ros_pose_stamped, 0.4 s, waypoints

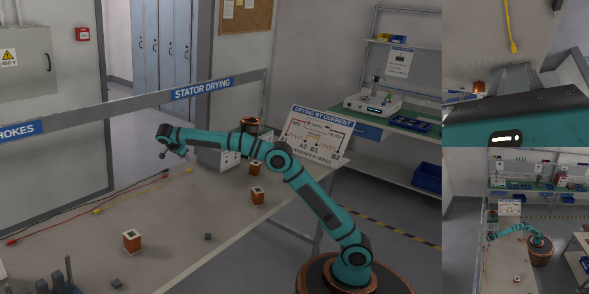R 849 474 94, 14 -60 -79, 97 22 1, 41. Base. Camera -643 1427 949, 72 -57 -40, -60 -80 6
pose: {position: {x: 0.8488, y: 0.4744, z: 0.0943}, orientation: {x: 0.590, y: 0.739, z: -0.201, w: 0.258}}
gripper: {position: 0.0408}
base: {forward: 0.0000, left: 0.0000, turn_left: 0.000}

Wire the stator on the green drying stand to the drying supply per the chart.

pose: {position: {x: 0.8585, y: 0.4504, z: 0.0185}, orientation: {x: 0.599, y: 0.733, z: -0.204, w: 0.250}}
base: {forward: 0.0000, left: 0.0001, turn_left: 0.000}
